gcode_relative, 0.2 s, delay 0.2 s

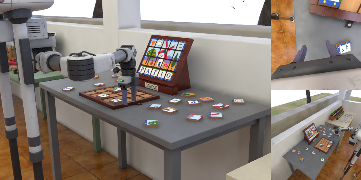R 568 -194 62, 1 1 -100, 93 37 1, 65. Base. Camera -317 -1448 512, 57 78 -25, 80 -60 -3

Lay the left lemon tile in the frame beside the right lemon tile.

G91 G1 X-6.1 Y-47.4 Z-0.5 A0.3 B0.0 C7.5 S65.2
